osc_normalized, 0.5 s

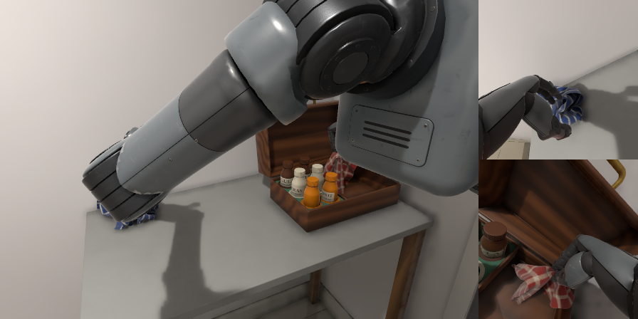R 481 -343 141, -5 0 -100, 98 -19 -4, 0, tips 14 36 124, 24 49 124, 6 53 126, -13 47 121. L 681 274 93, 0 -1 -100, -100 -8 0, 56, tips 17 -11 123, 27 -83 125, 6 -83 124, -16 -83 121. Camera -134 461 537, 77 -50 -40, -56 -83 -3

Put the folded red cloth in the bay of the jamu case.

[-0.271, 0.055, -0.297, -0.015, -0.140, -0.001, 1.00, 0.000, 0.000, 0.000, 0.000, 0.000, 0.000, 0.000, 0.000, 0.000, 0.000, 0.000, 0.000, 0.000, -0.001, 0.000, 0.000, 0.000, 0.000, -0.17, 0.000, 0.000, 0.000, 0.000, 0.000, 0.000, 0.000, 0.000, 0.000, 0.000, 0.000, 0.000]
